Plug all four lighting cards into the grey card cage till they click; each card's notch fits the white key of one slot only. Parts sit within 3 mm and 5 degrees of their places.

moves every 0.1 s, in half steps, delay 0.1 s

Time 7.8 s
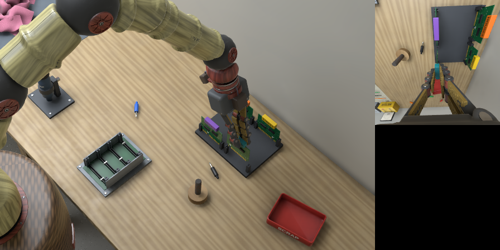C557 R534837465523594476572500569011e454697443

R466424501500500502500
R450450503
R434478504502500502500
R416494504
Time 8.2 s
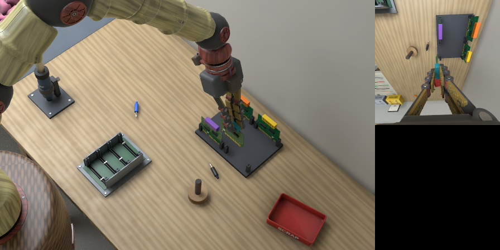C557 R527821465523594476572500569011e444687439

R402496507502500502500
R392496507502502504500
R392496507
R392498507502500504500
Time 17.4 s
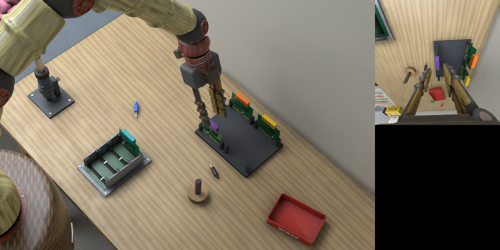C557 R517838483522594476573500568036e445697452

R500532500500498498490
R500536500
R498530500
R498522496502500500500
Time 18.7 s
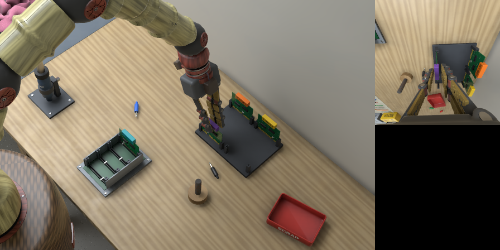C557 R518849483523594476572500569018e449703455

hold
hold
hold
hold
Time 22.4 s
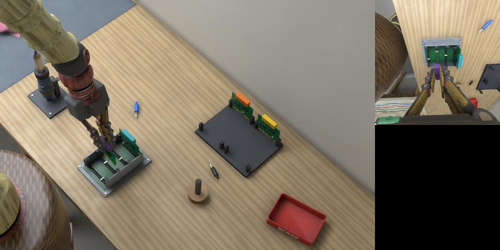C557 R449837459519596480573500569011e408677433

R498504498
R498508500498502502500
R496512500
R496514500
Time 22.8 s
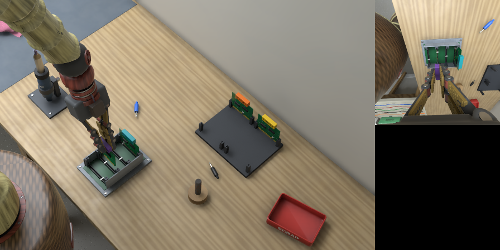C557 R448839460518596479573501568011e409678434

R498510498
R500508496
R502508494
R502508494
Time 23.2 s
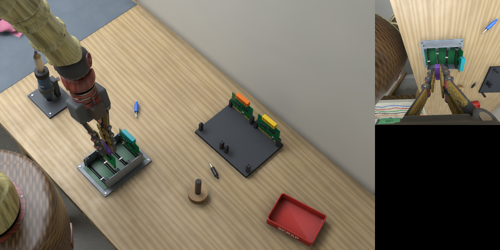C557 R448842459518596479573501568011e410680437

R502508496
R498510496496500496500
R496514498494500494500
R496514500494500492500
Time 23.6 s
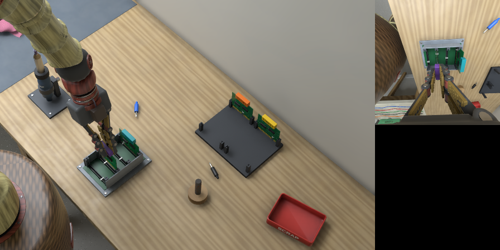C557 R449843460519596478573501568011e411681438

R496512500494500494500
R498508498
R498504498498500498500
hold
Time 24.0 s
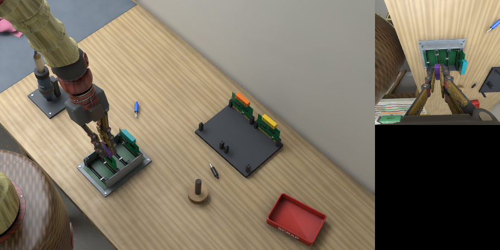C557 R448845460522594475573501568011e411684441

hold
R498508496
R498516496
R498524496
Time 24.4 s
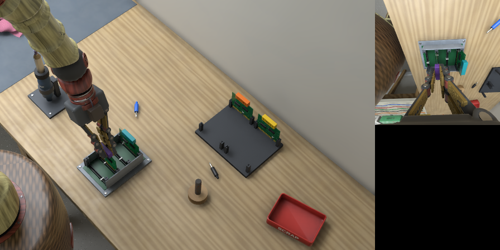C557 R448846460522594475573501568011e411685442

R498526496
R498526496
R498526496
R498524496
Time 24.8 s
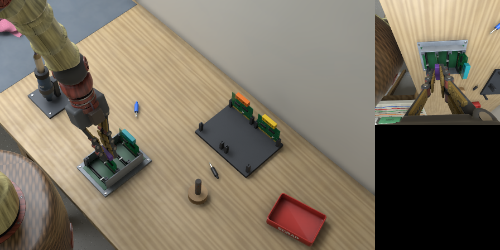C557 R448850460522594475573501568011e412687444

hold
R498518498
R498510496
R498504496
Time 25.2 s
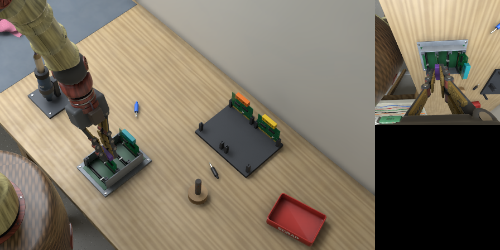C557 R448850460523594474573501568011e413688445

R498498496
R498496496
hold
hold
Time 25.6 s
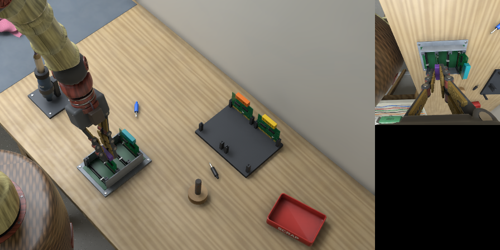C557 R448850460523594474573501568011e412688444

R498496498502500502510
hold
hold
hold
hold
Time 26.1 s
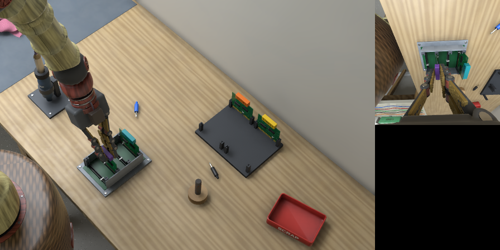C557 R448850460522594475573501568017e412687444

hold
hold
hold
R498488498
R498476498
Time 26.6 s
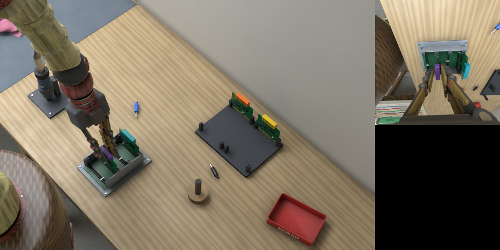C557 R448849460522594475573501568021e412687444

R498458498
R500446498500500500515
R516442506
R538446515
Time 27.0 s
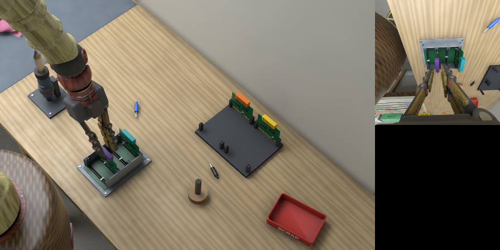C557 R449840460522594475573501568021e409682439

R565458530
R585470541
R595482545498500498500
R597490545
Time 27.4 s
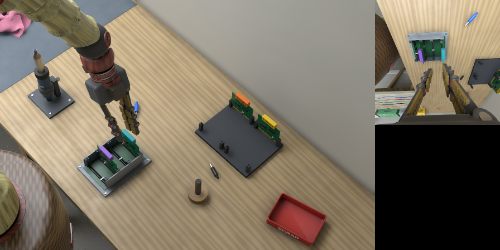C557 R464832468521594475573501568033e413680438

R595494543
R595494543
R597496543500498496500
R597498545
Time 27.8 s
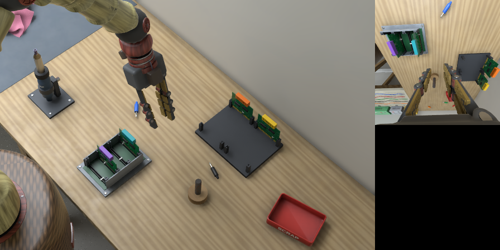C557 R486832478522594474573502568036e424685445

R597498547
R597496547
R597496545502498496500
R595496545
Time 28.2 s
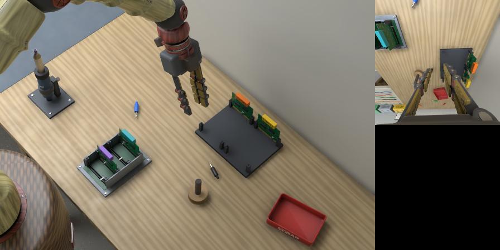C557 R508832489522594474573502568036e436693452

R595496545
R593500543
R583504540500500496500
R571506534
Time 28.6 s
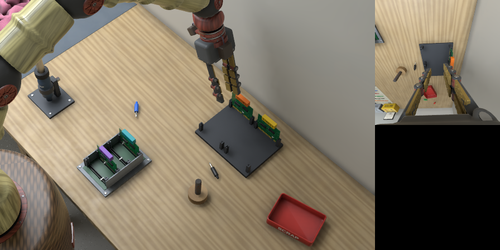C557 R529833498523594474573501569036e448704458

R551510525
R532514515
R514512506
R502510500
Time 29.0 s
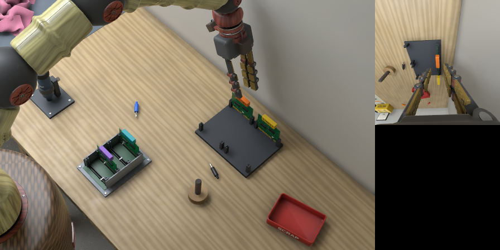C557 R539836504524594474573501569036e455713463

R498506496
hold
hold
hold
R498502498
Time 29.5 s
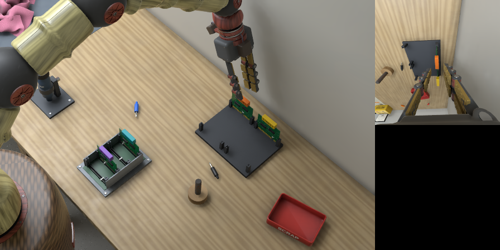C557 R540838504524593474573500569036e456714463

R498512498
R498526498
R498534498500500500490
R498534498
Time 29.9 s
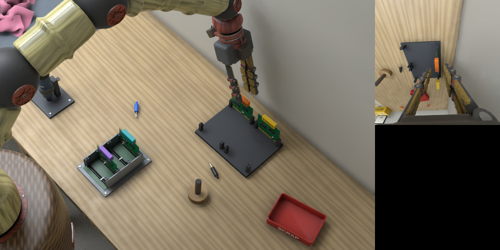C557 R540842504524593474573500569036e457716464

R498530498
R498522498
R498512498
R498504496
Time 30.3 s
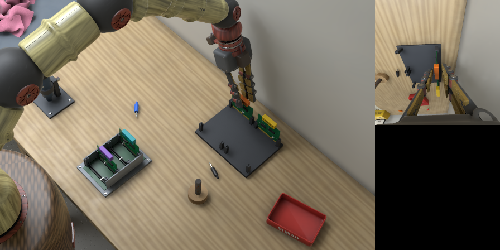C557 R540849504524593474573500569026e458721465

hold
hold
R498496498500500500474
hold
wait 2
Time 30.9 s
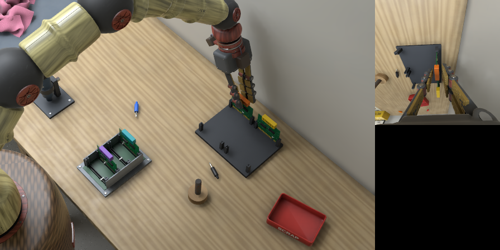C557 R540850504524593474573500569026e459721466

hold
hold
hold
hold
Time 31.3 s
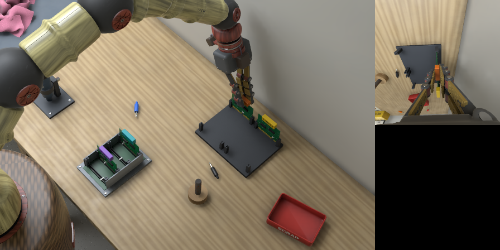C557 R540850504524593474573500569012e459721466

hold
hold
hold
hold
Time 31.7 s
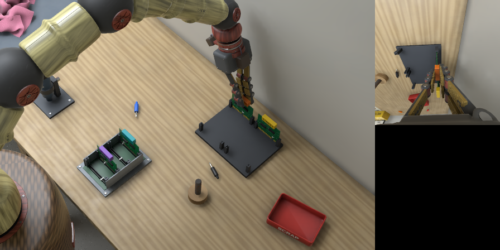C557 R540850504524593474573500569011e459721466

R498488498
R498476498
R498460498
R496446496
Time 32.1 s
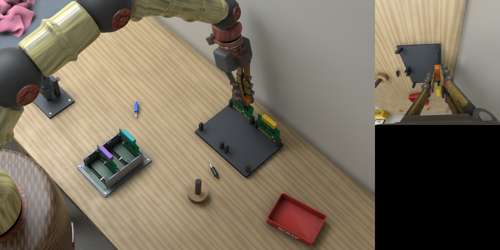C557 R540848504524593474573500569011e458720465

R490428494
R480420489
R457422479502500500500
R433434468
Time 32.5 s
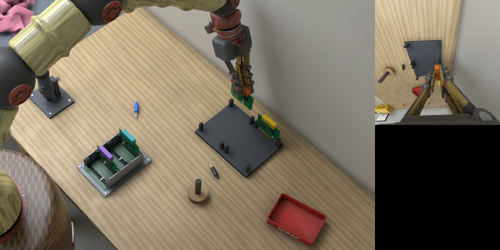C557 R538834503525593474573500569011e454711462

R417452460500500502500
R409470457
R405488457500502504500
R405494457
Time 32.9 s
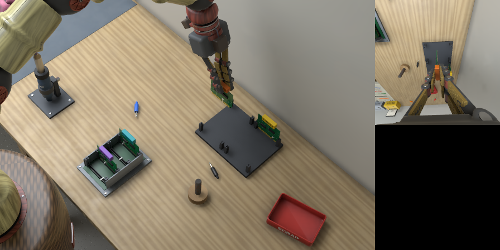C557 R521824495525594476572499569011e441696454

R403498455502500504500
R403498455
R403498453500502504500
R403498455500502504500
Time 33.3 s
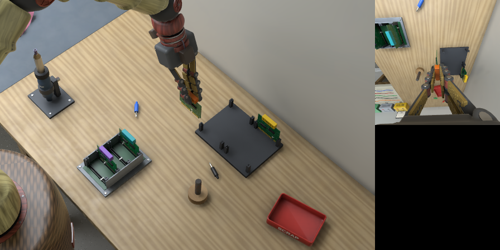C557 R500823486524594477572499569011e429687446

R403498455
R403498455502500504500
R403500455
R407500455
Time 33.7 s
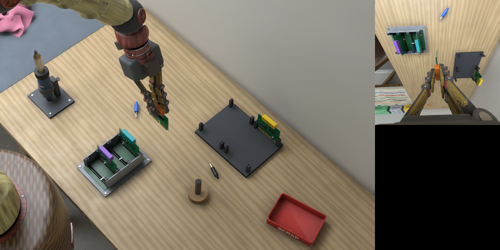C557 R479823476522595478573499569011e417680438

R415506461500502504500
R427514468
R445524474
R463532481
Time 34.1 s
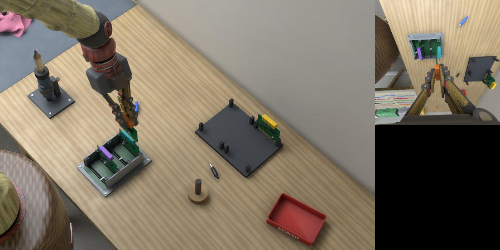C557 R461825468521595478573499568011e408677431

R478532489
R488530494
R494524496
R496520496
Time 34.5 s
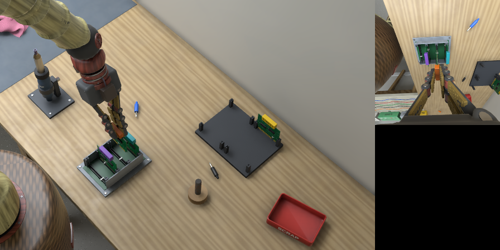C557 R456832466520595478573500568011e409679434

R498514498
R498510498
hold
hold
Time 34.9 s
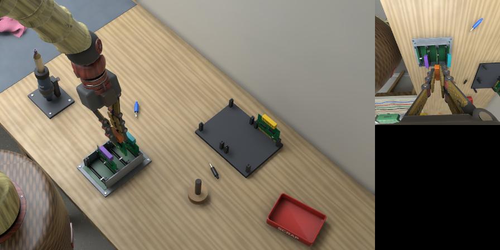C557 R455837466520596478573500568011e410681436

hold
hold
R500500498
R498504500
R498510502
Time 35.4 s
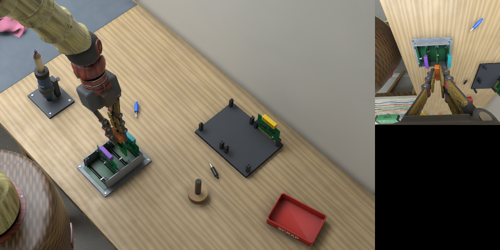C557 R456837466520596478573500568011e410681436

R496516502
R496516500500500500500
R498512498
R500510496
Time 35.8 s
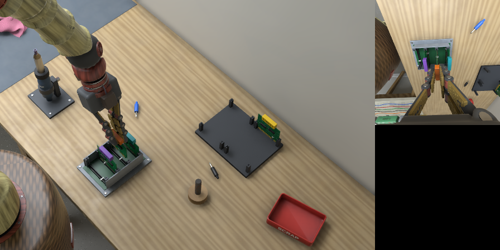C557 R455841466520595478573501568011e412683439

R502508494500500500500
R502508494
R502508496
R500510496498500498500
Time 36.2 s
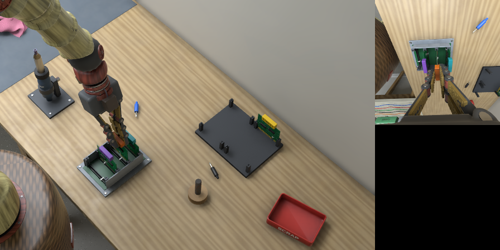C557 R456843466520595478573501568011e413685440

R498512498494500494500
R496514500492500494500
R494514502494500494500
R496508500
